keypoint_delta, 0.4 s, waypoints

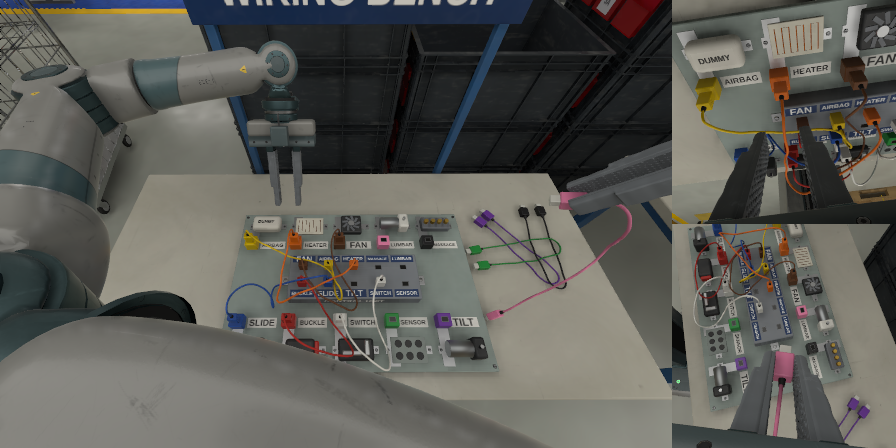R 318 275 219, -48 86 18, 35 0 94, 19. L -107 482 375, 0 85 -53, 100 0 1, 33. Base. Head 19 57. Camera 644, 0 84 54, 100 0 0

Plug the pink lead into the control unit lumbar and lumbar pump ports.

R479422499532513527525513489 L500500500 B500500500
